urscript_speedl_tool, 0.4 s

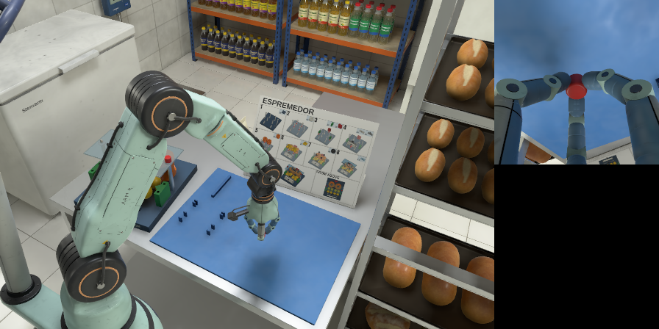R 47 917 746, 1 100 0, 7 0 100, 15, tips 0 -15 145, 13 7 145, -14 8 145. Base. Camera 1022, 0 66 75, 100 -1 0

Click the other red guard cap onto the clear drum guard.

speedl(in_tool([0.189, 0.115, -0.082, 0.00, 0.00, 0.00]), a=5)
rq_move(255)
set_thumb([0.000, 0.000, 0.000])
set_index([0.000, 0.000, 0.000])
set_middle([0.000, 0.000, 0.000])
set_base([0.000, 0.000, 0.000])
